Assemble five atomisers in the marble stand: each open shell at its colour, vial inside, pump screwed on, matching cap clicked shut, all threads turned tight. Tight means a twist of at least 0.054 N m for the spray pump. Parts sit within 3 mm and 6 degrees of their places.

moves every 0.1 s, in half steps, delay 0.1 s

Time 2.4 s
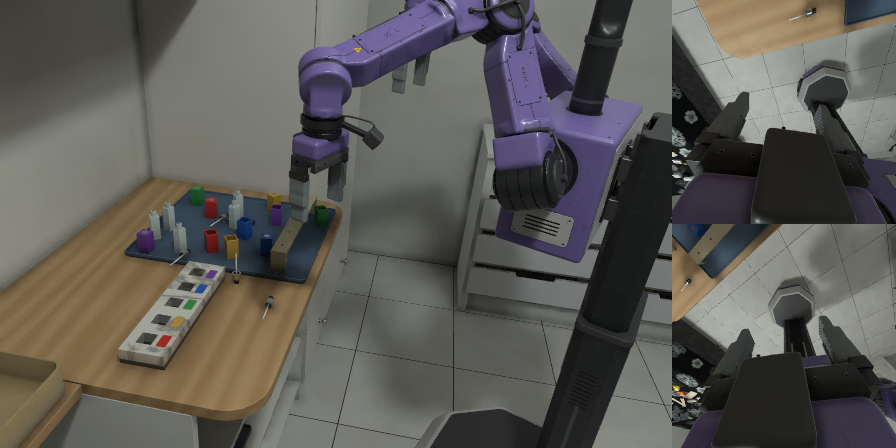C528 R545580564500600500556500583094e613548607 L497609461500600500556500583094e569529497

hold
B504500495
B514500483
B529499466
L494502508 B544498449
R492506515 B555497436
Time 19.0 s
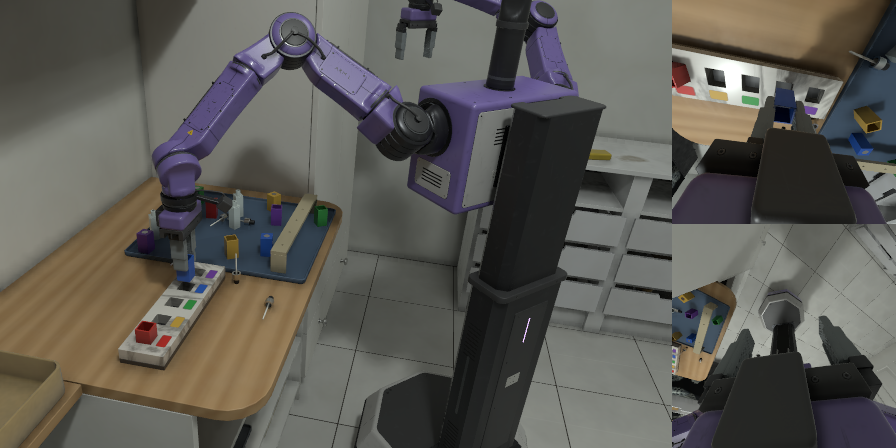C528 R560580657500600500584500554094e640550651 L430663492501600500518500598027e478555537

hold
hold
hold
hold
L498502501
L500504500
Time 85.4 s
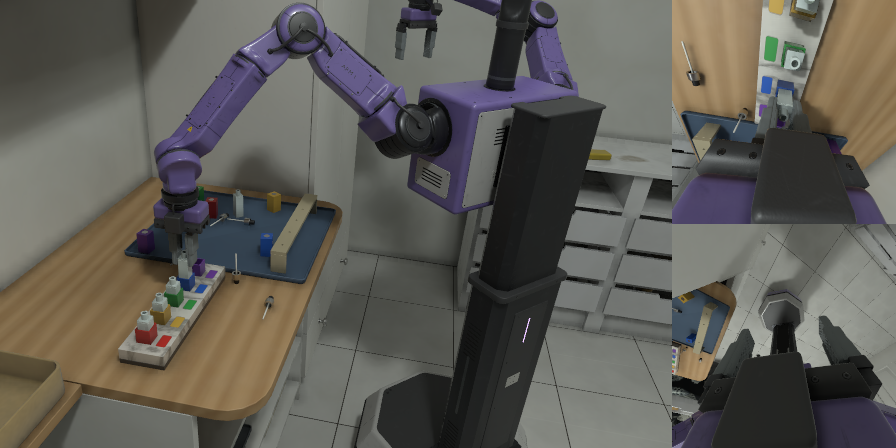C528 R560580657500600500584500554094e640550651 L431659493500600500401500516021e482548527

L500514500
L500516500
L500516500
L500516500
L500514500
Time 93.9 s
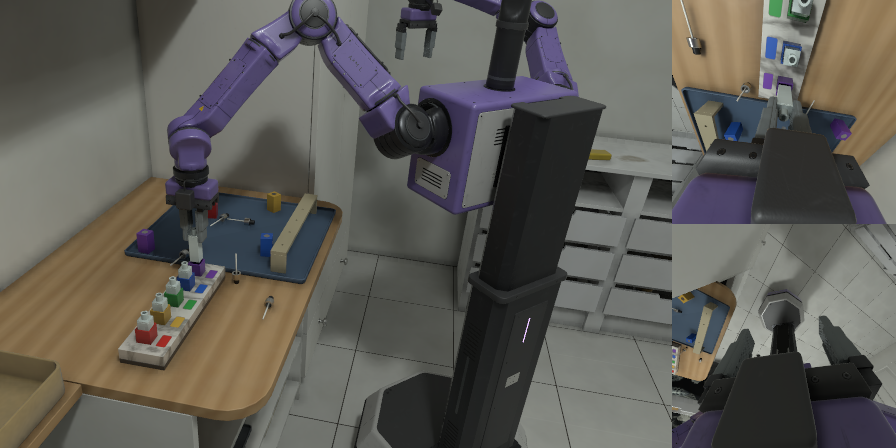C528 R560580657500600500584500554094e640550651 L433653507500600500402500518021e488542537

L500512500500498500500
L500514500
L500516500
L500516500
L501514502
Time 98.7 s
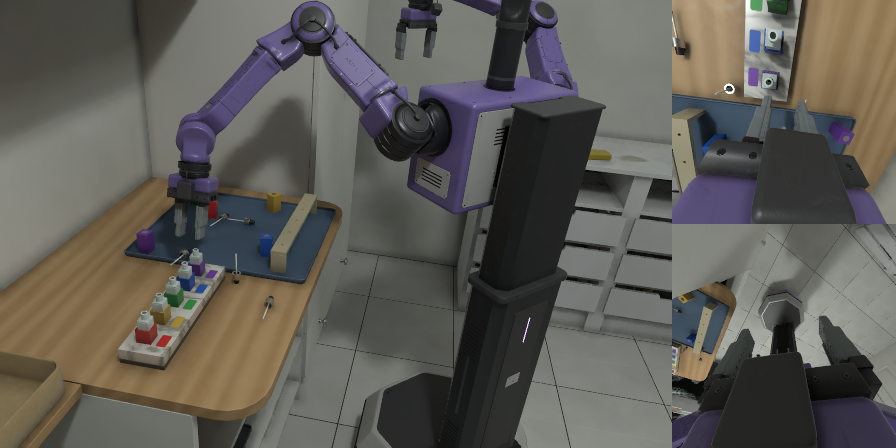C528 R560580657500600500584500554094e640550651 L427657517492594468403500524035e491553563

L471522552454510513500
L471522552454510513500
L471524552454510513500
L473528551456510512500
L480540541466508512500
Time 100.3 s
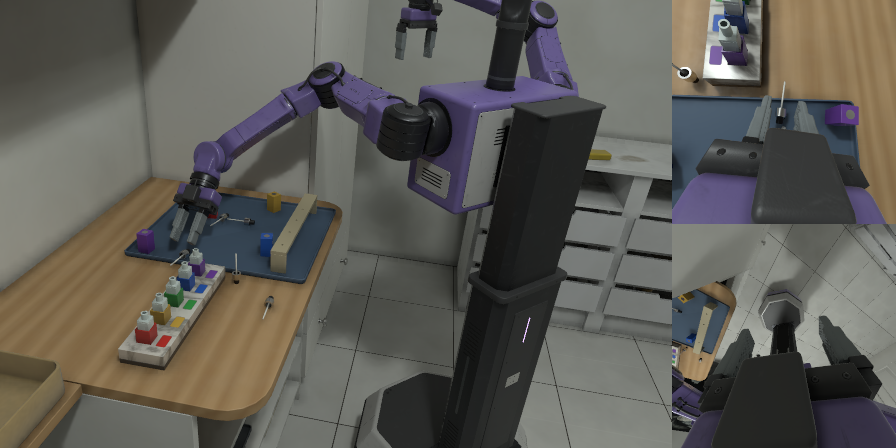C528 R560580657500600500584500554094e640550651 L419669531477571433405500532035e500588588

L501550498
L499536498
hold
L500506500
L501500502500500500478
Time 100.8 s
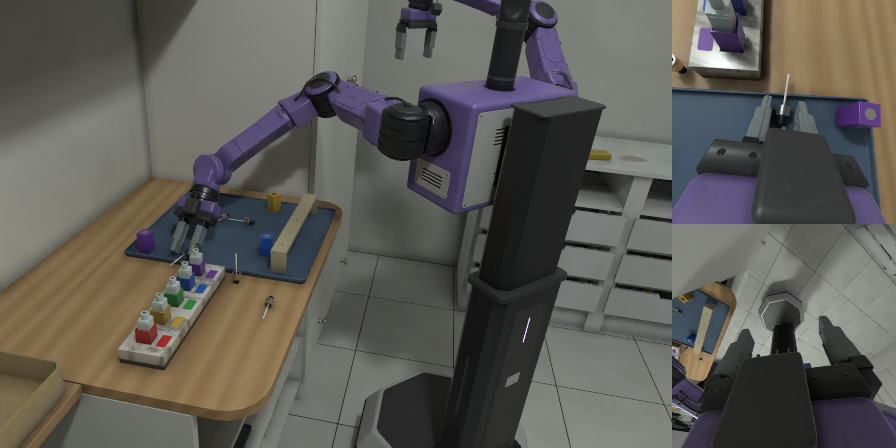C528 R560580657500600500584500554094e640550651 L419677530478571433405500531035e499592587

hold
L500500500
hold
L500500500500500500494
hold
L500500500
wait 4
L502474499
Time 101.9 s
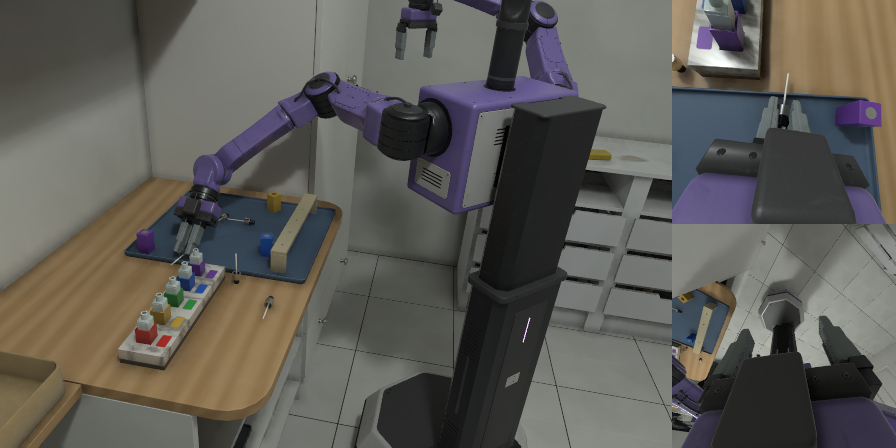C528 R560580657500600500584500554094e640550651 L419677530478571433405500531019e499592587

L501448498502498499500
L502410485508494500500
L503390466518488497500
L505396436533480493500
L507418413547472489500
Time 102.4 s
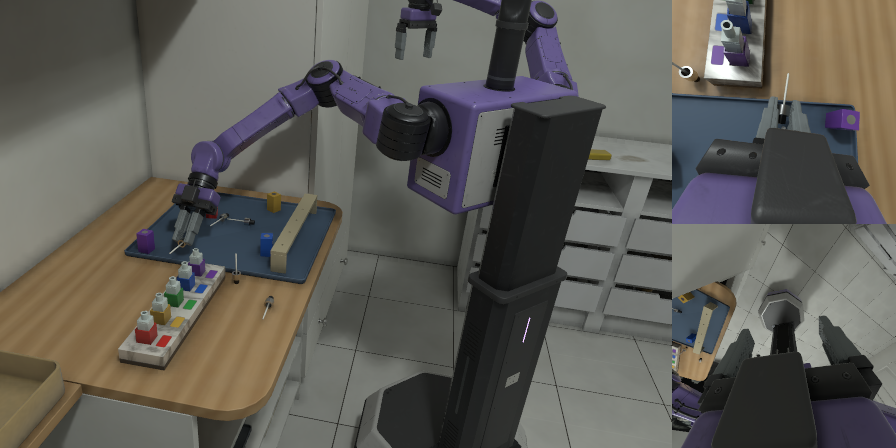C528 R560580657500600500584500554094e640550651 L420664528481574436404499528019e498577585

L508444394557466488500e427376371
L508458388561466489500
L508462388563464495500
L509462390563464497500
L509462390563464501500
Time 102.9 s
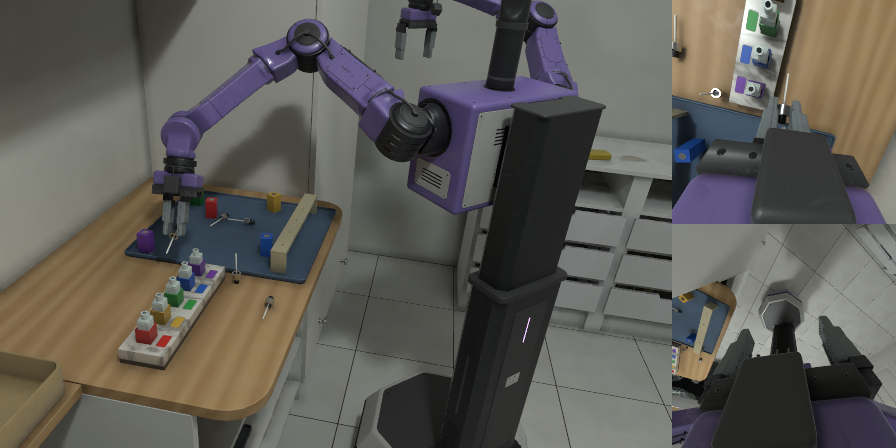C528 R560580657500600500584500554094e640550651 L421653510497593463400500508019e486558563

L511462389563464503500
L508462388562466508500
L506462388561464510500
L506464388560464514500e505506347
L507462390561464516500e501528369
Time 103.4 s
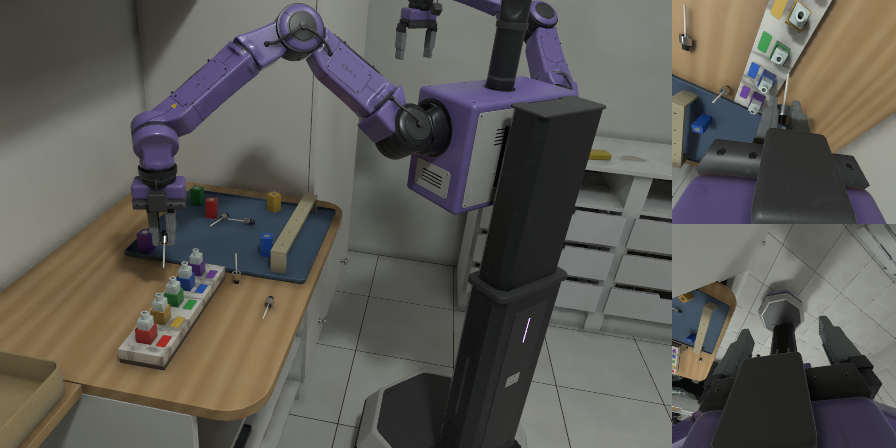C528 R560580657500600500584500554094e640550651 L422644485498600510402500480019e483548520

L507462390559464519500e498542387
L504458389558464523500e497554391
L504458387557464526500e502562394
L502462387556464528500e498580403
L503488398549468528500e489600416
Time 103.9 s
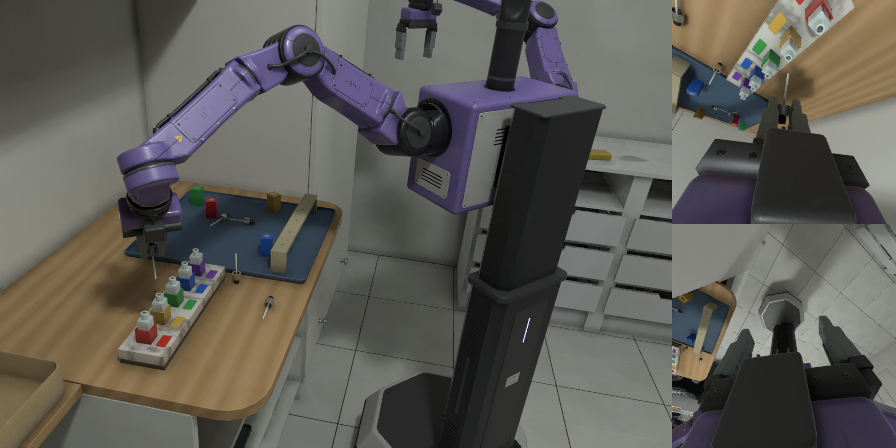C528 R560580657500600500584500554094e640550651 L423637463478586546410500456019e482559497

L501518413540474526500e484616434
L500548442526482520500e481606455
L498562469e483584478
L499548490e488548493
L501528498
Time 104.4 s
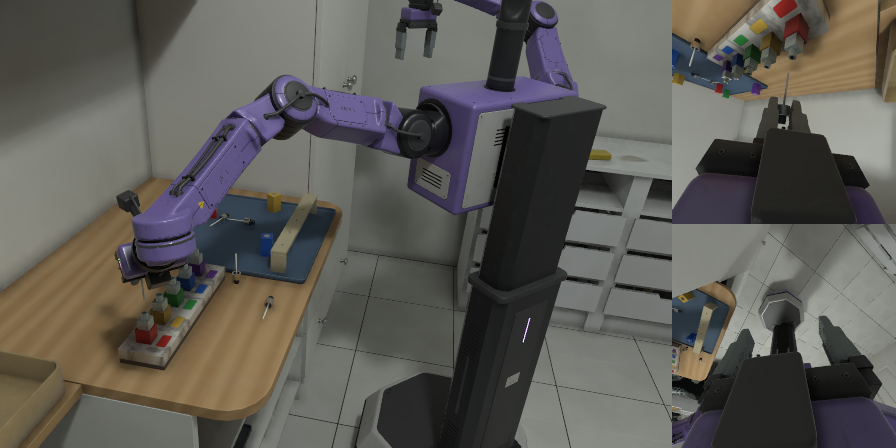C528 R560580657500600500584500554094e640550651 L423642449460570559417500444019e479577489

hold
hold
hold
hold
L498502501
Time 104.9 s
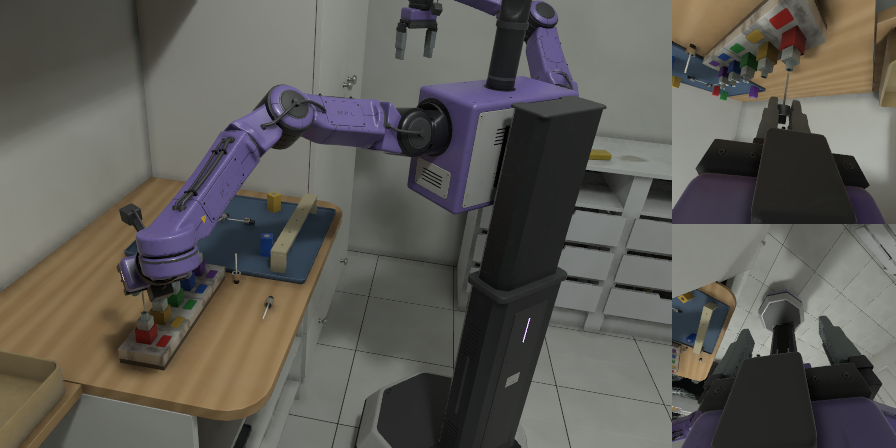C528 R560580657500600500584500554094e640550651 L423645449459570559418500443019e479578489

L500504500502500501500
L500508500
L500510500e496518499
L500512500
L500514500
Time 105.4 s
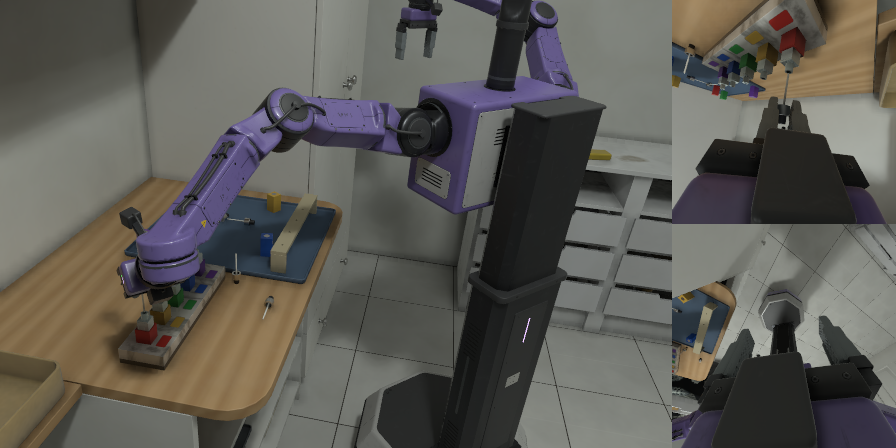C528 R560580657500600500584500554094e640550651 L423646449459569560418500443019e479579488

L500516500
L500514500
L500514500
L500514500
L500516500
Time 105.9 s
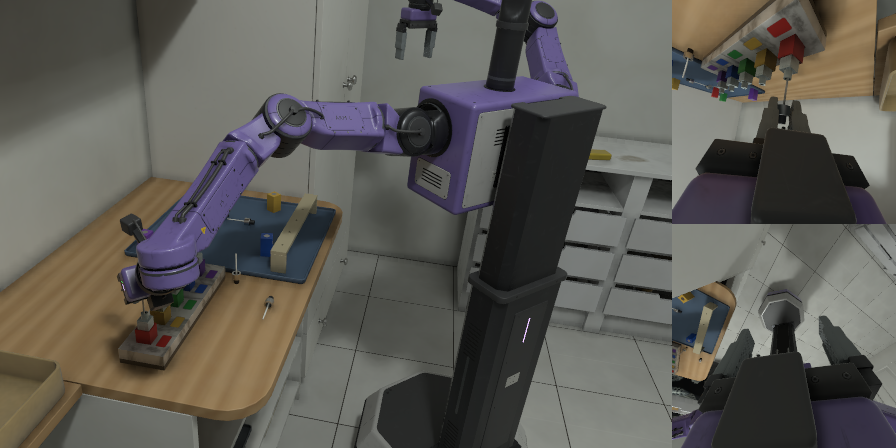C528 R560580657500600500584500554094e640550651 L423649449459569560418500443019e478582488

L500516500e496516501
L502516499
L502516499
L500514500
L500514500
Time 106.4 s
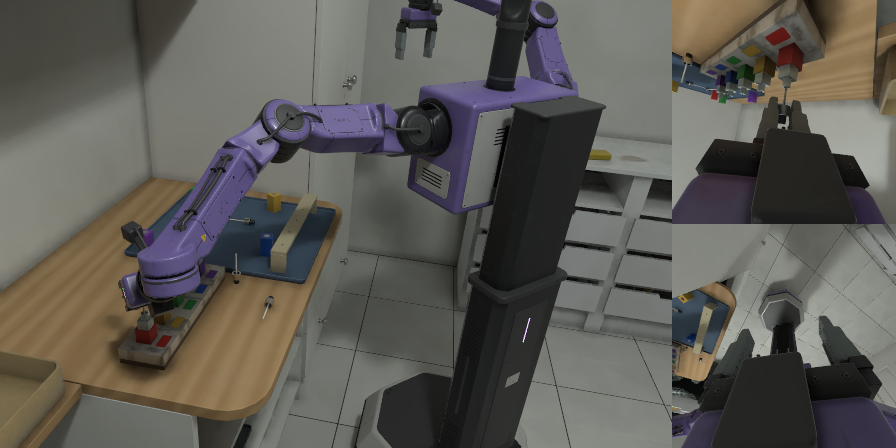C528 R560580657500600500584500554094e640550651 L423652449459569560418500443019e478585488

L500514500
L502516499
L500516500
L500516500
L500514500
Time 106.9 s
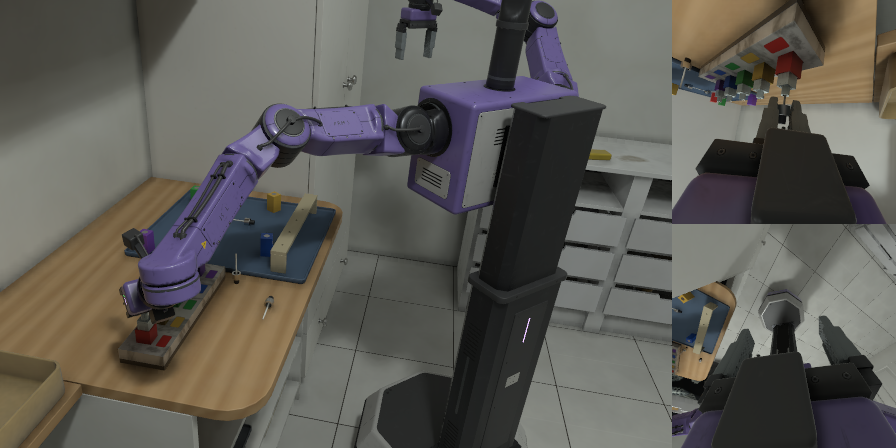C528 R560580657500600500584500554094e640550651 L423655449459569560418500443019e478587487

L500516500
L502514499
L500516500
L500514500
L500514500
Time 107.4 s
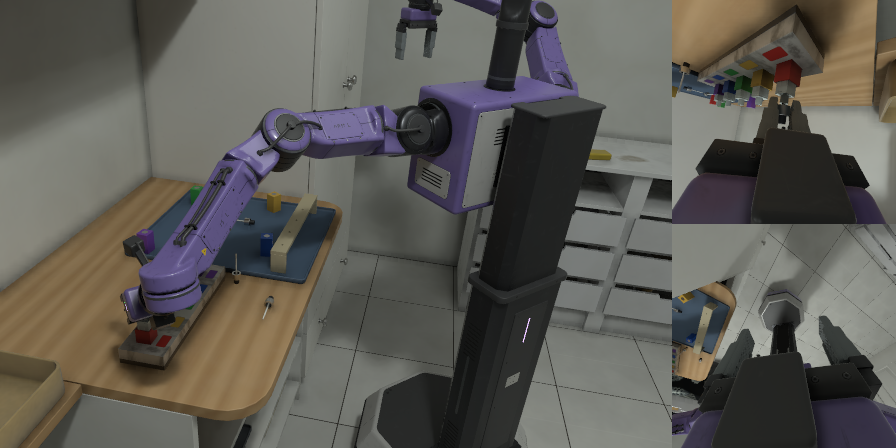C528 R560580657500600500584500554094e640550651 L423659449459569560418500443019e478589487

hold
hold
hold
hold
L501500502500500500513
hold
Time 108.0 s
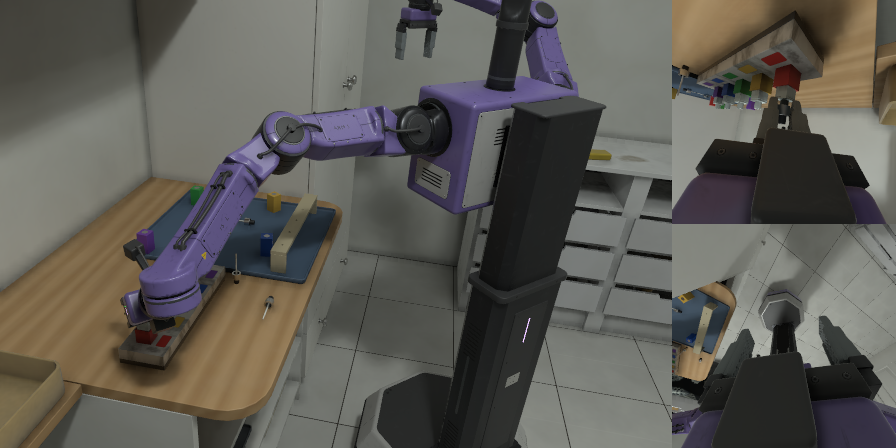C528 R560580657500600500584500554094e640550651 L423660449459569560418500443026e479589486

hold
hold
L500498500498498499500
L499498498492494494500
L499496498484490486500e484466533
L500496500474484480500
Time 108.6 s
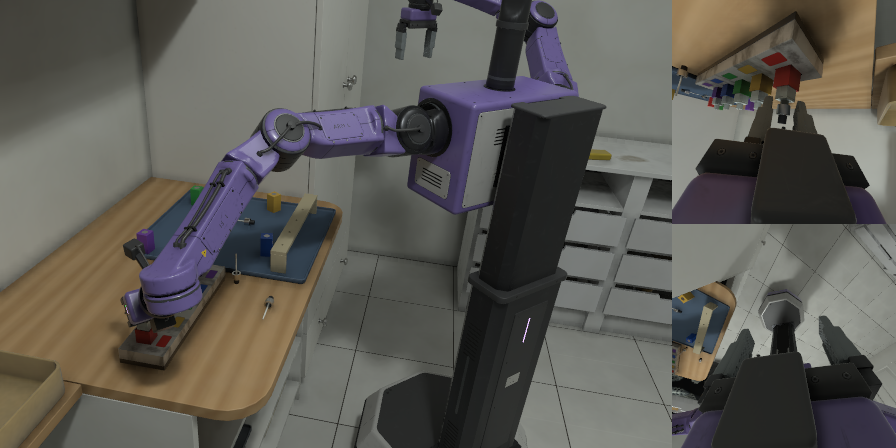C528 R560580657500600500584500554094e640550651 L423660449459572556419500441032e478587488

L501496502468480474500
L499496504465478470500
L499494504464478467500
L501494502466478466500
L500494500466476466500
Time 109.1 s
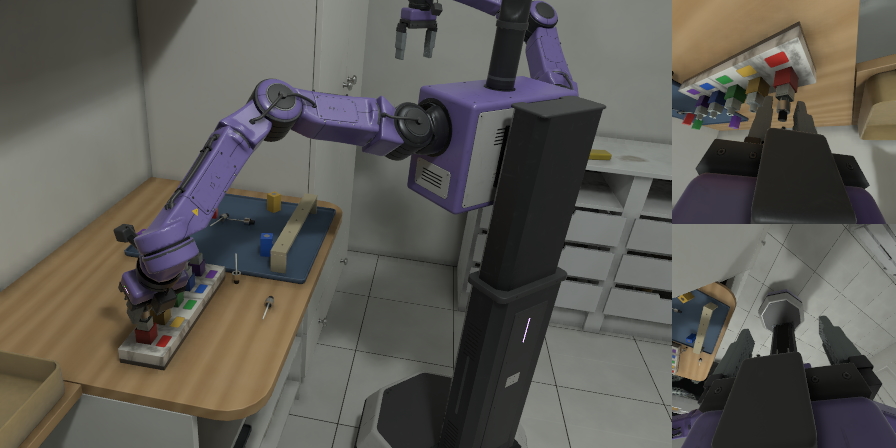C528 R560580657500600500584500554094e640550651 L423659449467588535428500431032e474578499

L500494500467476464500
L500494500469476463500
L501494502471476462500
L501492502473478464500
L500494500476480467500
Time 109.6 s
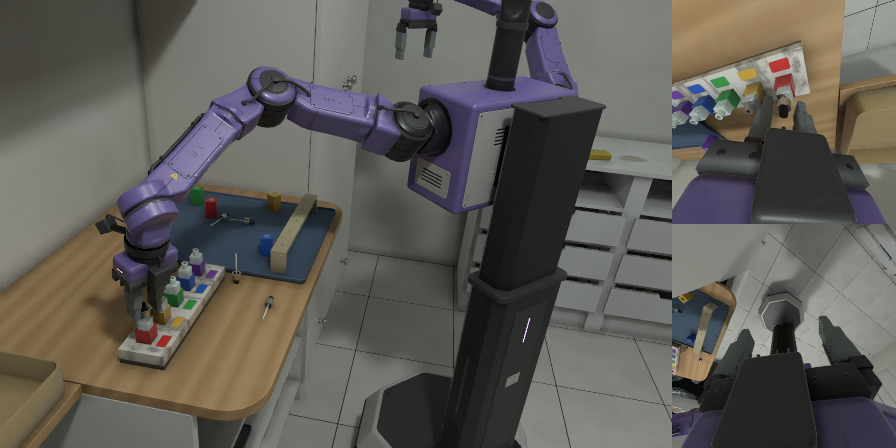C528 R560580657500600500584500554094e640550651 L423658449489599509441500419032e470576513

L500494500482474474500
L502496499491448484500
L500498500496422493500
L502498499499402498500e497508505
L500500500500394500500
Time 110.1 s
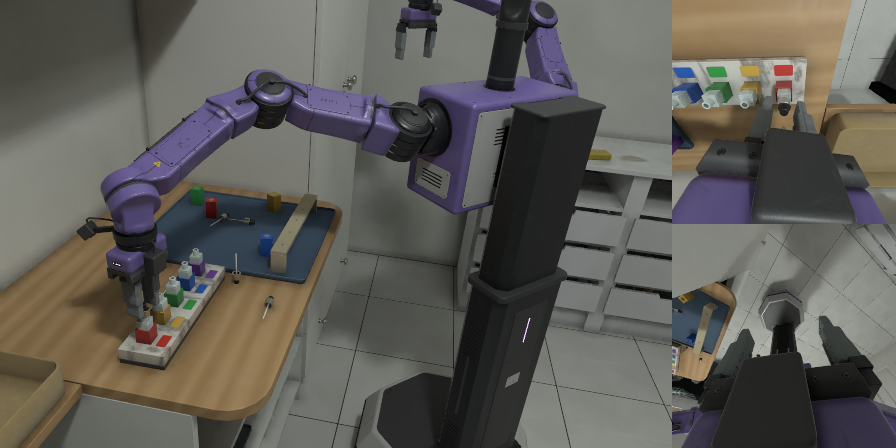C528 R560580657500600500584500554094e640550651 L423657449500600500475500403032e469578516

L500500500500392500500
L500500500500404500500
L500500500500434500500
hold
hold
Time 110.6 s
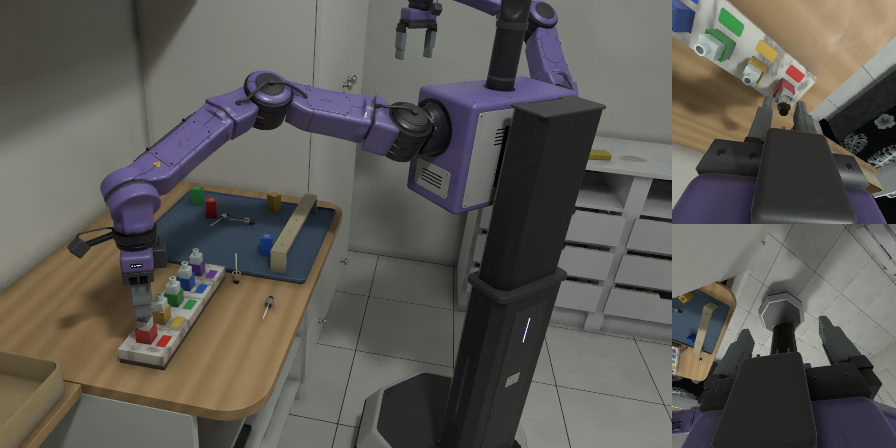C528 R560580657500600500584500554094e640550651 L423657449500600500532500405032e469578516

hold
hold
L501510502
L501520502500500500478
hold
L500512500
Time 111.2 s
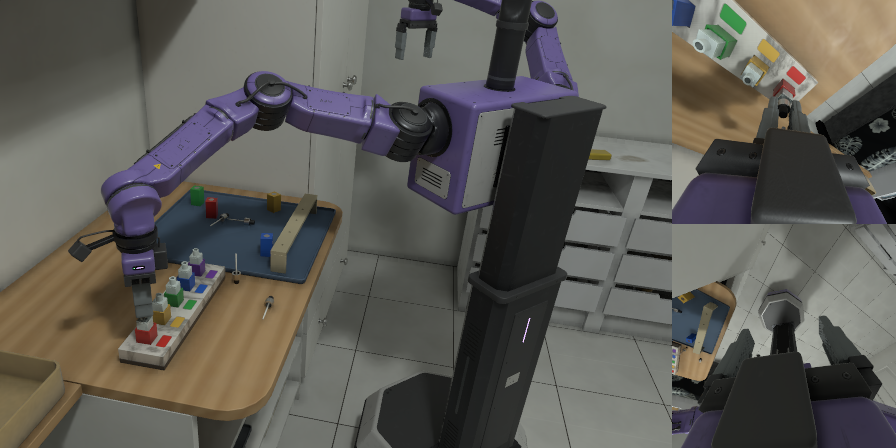C528 R560580657500600500584500554094e640550651 L423658450500600500532500405018e469579516

hold
L499512498502508499500
L499512498502544499500
L499512498502590499500e499508498
L500512500500626500500
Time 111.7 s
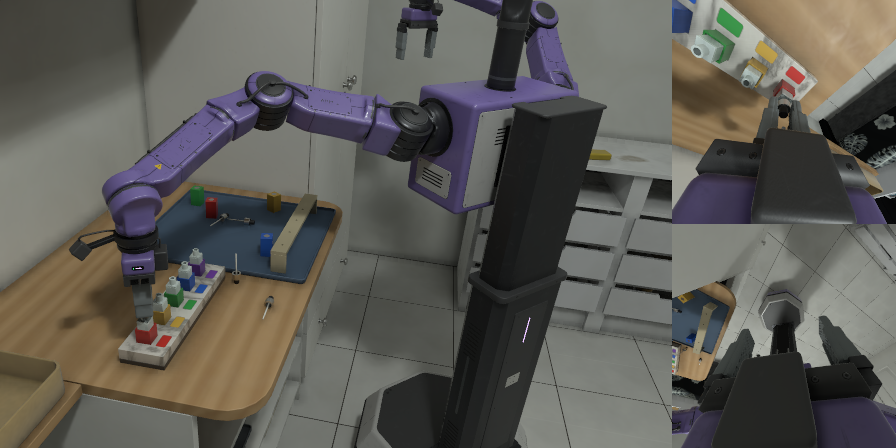C528 R560580657500600500584500554094e640550651 L423658450499600500515500401018e469579515

L498512501499644498500
L498512501499648498500
L498512501501650498500
L500512500502650499500e499504496
L499512498502650499500
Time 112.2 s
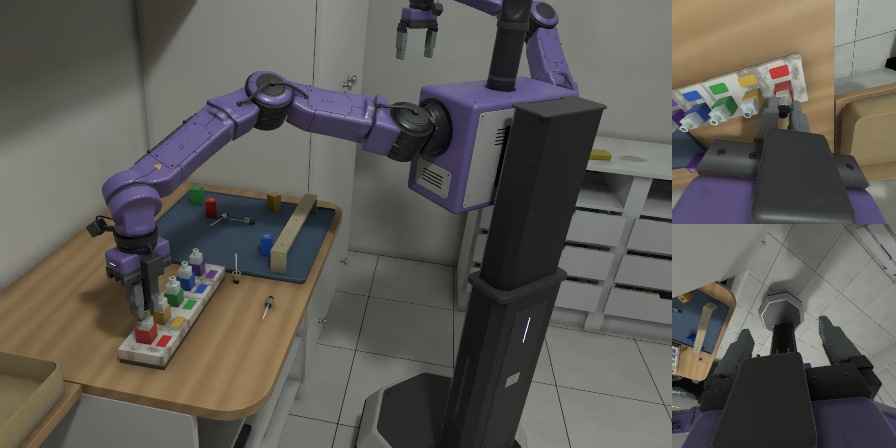C528 R560580657500600500584500554094e640550651 L423658450500600500426499433018e469579515

L499512498502650499500
L500512500501650498500
L500512500499650498500
L500512500500650500500e499500498
L500512500502650499500e499504498
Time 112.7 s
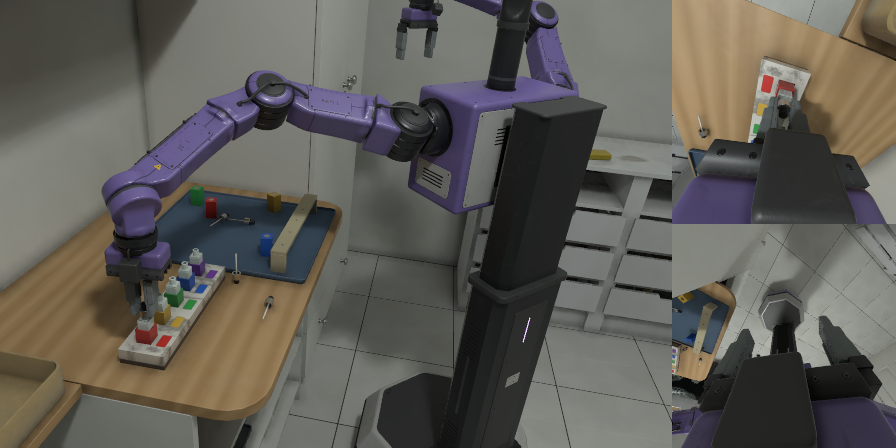C528 R560580657500600500584500554094e640550651 L423659450500600499404500528018e469578515

L500512500502650499500e499506498
L500512500501650498500e499506496
L499512498500650500500e501500498
L499512498500650500500e501500496
L499512498500650500500e501500496
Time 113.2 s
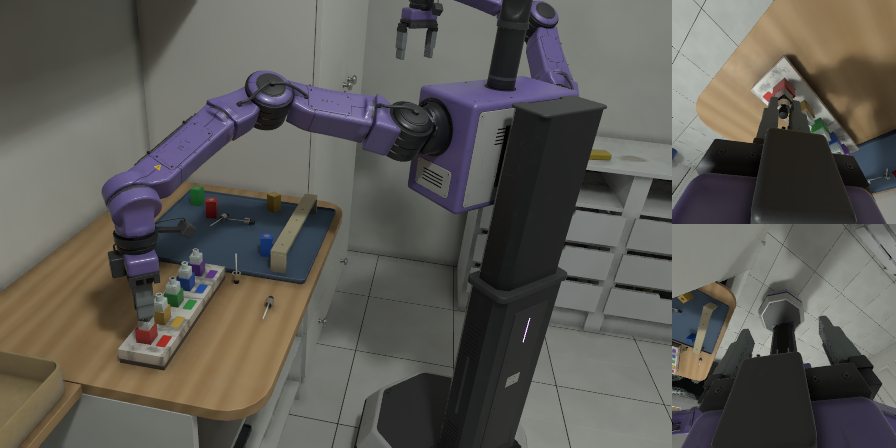C528 R560580657500600500584500554094e640550651 L423659450500600500464500593018e469579515

L500510500499650498500e499502496
L500510500499650498500e501498498
L500510500499652498500e499500496
L500510500502652499500e501500496
L501510498502650499500
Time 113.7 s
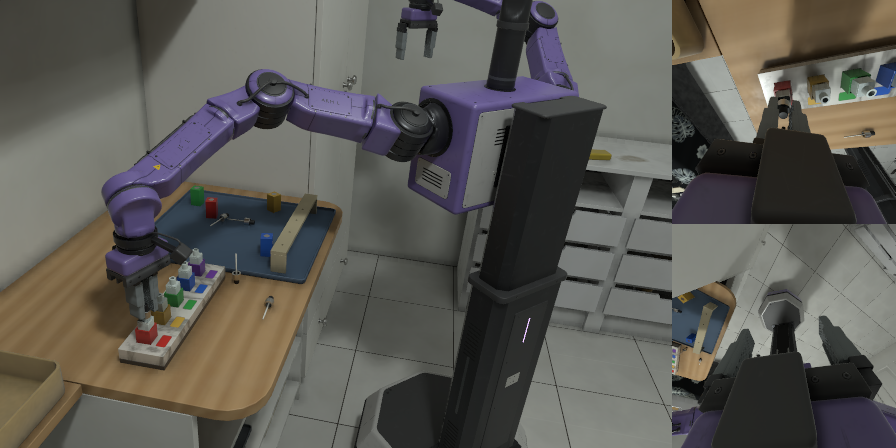C528 R560580657500600500584500554094e640550651 L423659450500600500568500573018e469578515

L501510498502650499500
L501510498500650500500
L499510498500650500500e501500496
L499510498500650500500e499504498
L500510500500642500510e499502498
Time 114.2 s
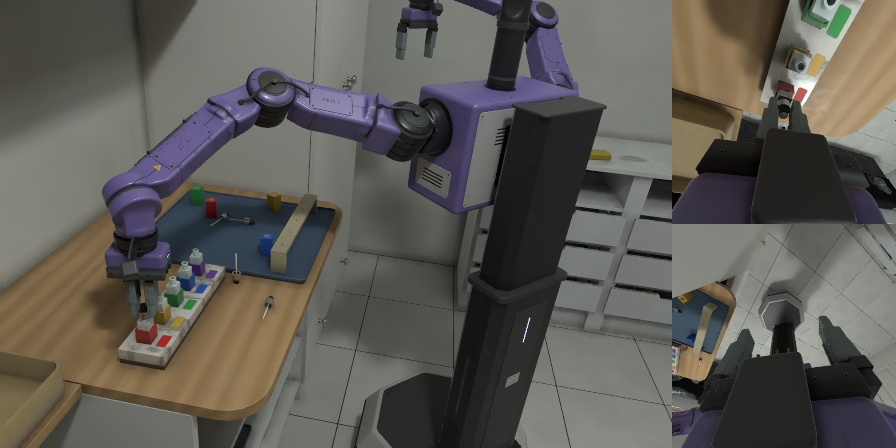C528 R560580657500600500584500554094e640550651 L423659450500600500598500480018e469577514

L500510500500606500508
hold
L500502500500524500500
hold
hold
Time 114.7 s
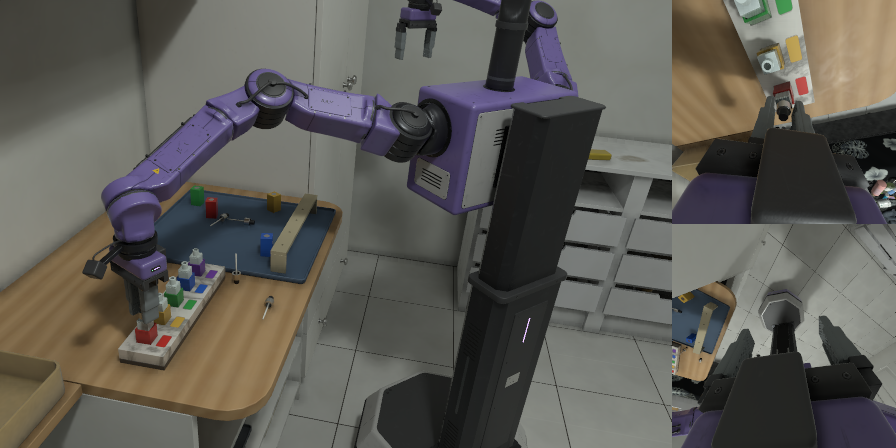C528 R560580657500600500584500554094e640550651 L423660450500600500579500438026e469577514

hold
hold
L499500498500454500500
L500500500500410500500
L502498499500370500500
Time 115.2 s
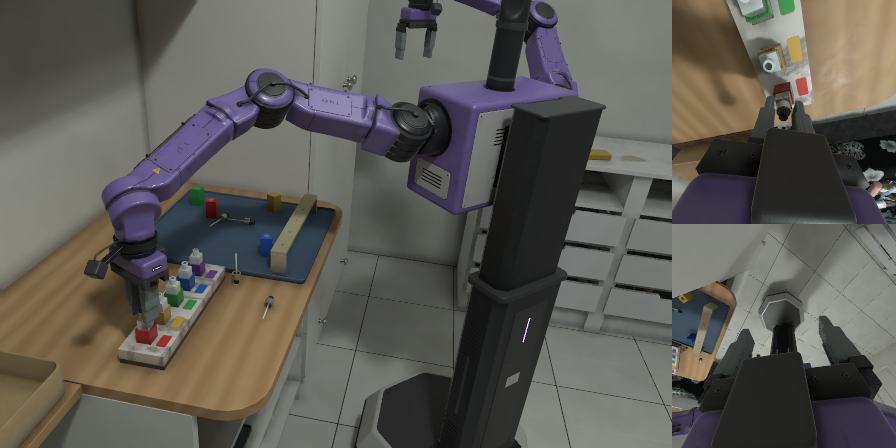C528 R560580657500600500584500554094e640550651 L423660450500600500588500453026e469577514

L500500500500356500500e497508503
L500500500500352500500
L500500500500350500500
L500500500500350500500
L500500500500350500500
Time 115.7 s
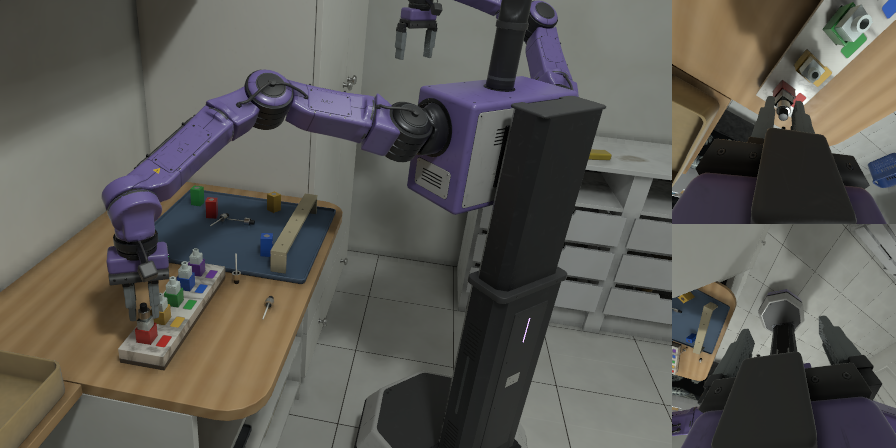C528 R560580657500600500584500554094e640550651 L423660450500600500587500549026e469578514

L502500499502350499500e498508501
L500500500502352499500
L500500500500352500500
L500500500500352500500
L500500500500350500500
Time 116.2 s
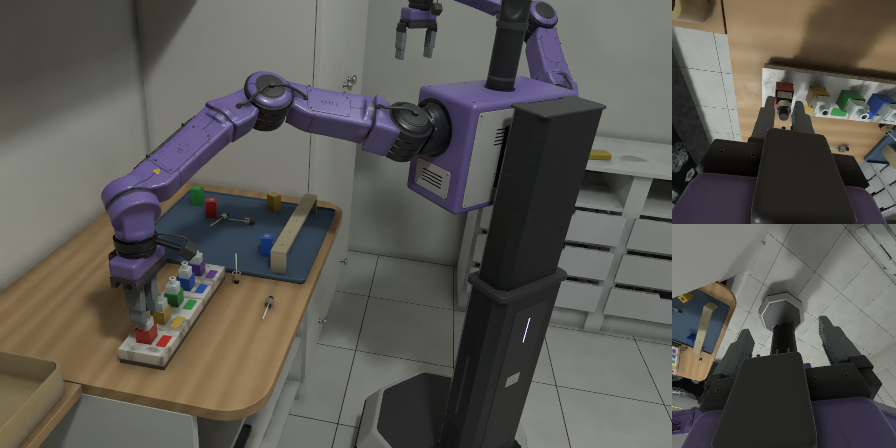C528 R560580657500600500584500554094e640550651 L423661449500600500504500600026e469579514

L500500500500350500500e499506502
L500500500500350500500
L500500500500350500500
L501500502500350500500
L502498499500350500500e499504502
